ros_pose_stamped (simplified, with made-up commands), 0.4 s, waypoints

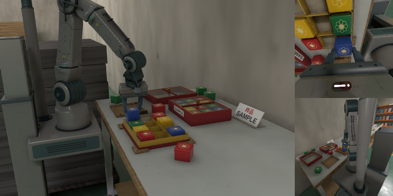R 301 -152 92, 0 34 -94, -100 0 0, 53. Base. Camera 21 -1240 453, 29 92 -27, 95 -31 -3
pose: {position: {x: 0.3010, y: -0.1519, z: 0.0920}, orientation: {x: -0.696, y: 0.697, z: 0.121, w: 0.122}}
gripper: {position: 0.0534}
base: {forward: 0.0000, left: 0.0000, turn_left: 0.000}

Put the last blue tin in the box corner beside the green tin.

pose: {position: {x: 0.3016, y: -0.1521, z: 0.0535}, orientation: {x: -0.692, y: 0.700, z: 0.123, w: 0.123}}
gripper: {position: 0.0475}
